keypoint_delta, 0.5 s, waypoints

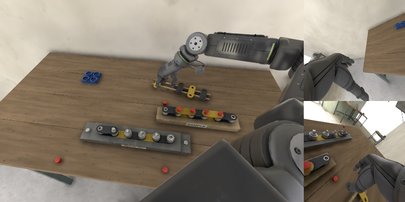R 56 429 419, -1 100 0, -100 -1 -9, 23, tips 12 14 104, 13 64 105, 5 37 62, -8 34 55, -18 33 50. L -566 219 62, 0 100 0, 54 0 -84, 81, tips 13 10 103, 18 -89 104, 3 -90 105, -11 -90 102, -24 -88 86. Base. Head -33 51. Camera 522, 0 78 62, 100 0 0

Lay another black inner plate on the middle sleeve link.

R570527556503501481500501522t500500500i500499500m500500500r500499499l500500499 L500500500 B501500500
